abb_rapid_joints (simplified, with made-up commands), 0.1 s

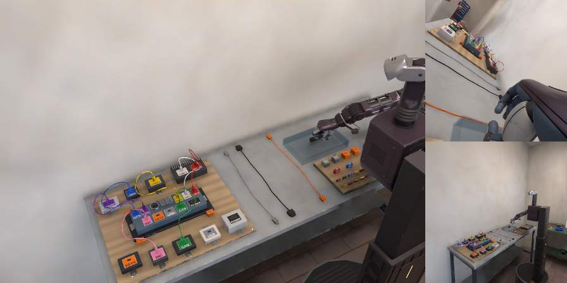R joints 67 52 -96 118 49 -23 17, 433 -29 141, 16 26 -95, 42 86 30, 5, tips 14 27 90, 15 53 92, 6 36 62, -8 34 56, -18 33 50. Torso joints 769. Base. Camera -565 943 1311, 69 -31 -65, -46 -89 -6
MoveAbsJ [67.2,52.1,-96.0,118.3,49.3,-22.8,17.3], v10, fine, tool0;
g_MoveTo 5.3;
Set_thumb [14.2,26.6,90.3];
Set_index [14.7,52.9,91.7];
Set_middle [5.5,36.2,61.9];
Set_ring [-8.3,33.6,55.7];
Set_little [-17.7,33.1,50.2];
Set_torso [769.2];
Set_base [0.0,0.0,0.0];

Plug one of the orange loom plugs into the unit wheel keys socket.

MoveAbsJ [74.8,43.8,-103.7,117.9,71.3,-21.9,7.7], v400, fine, tool0;
g_MoveTo 5.4;
Set_thumb [14.5,26.3,90.4];
Set_index [14.1,52.6,91.7];
Set_middle [5.5,36.3,62.0];
Set_ring [-8.3,33.8,55.0];
Set_little [-17.5,33.1,50.3];
Set_base [-0.1,0.0,0.0];
